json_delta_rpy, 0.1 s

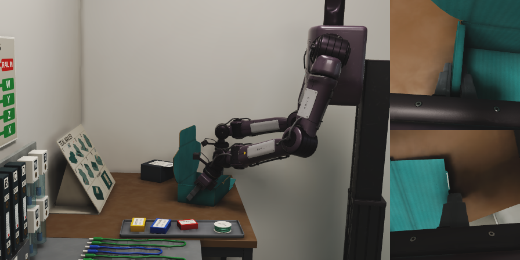R 480 -340 25, 0 -1 -100, -15 -99 1, 0. L 546 37 29, 61 -7 -79, -11 -99 0, 10. Base. Camera 203 1823 589, 18 -97 -16, -98 -19 3

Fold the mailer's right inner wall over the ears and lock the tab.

{"right": {"position": {"x": -0.1, "y": 1.0, "z": 5.9}, "rotation": {"roll": -0.1, "pitch": -1.4, "yaw": -0.2}}, "left": {"grip": 0.06}}
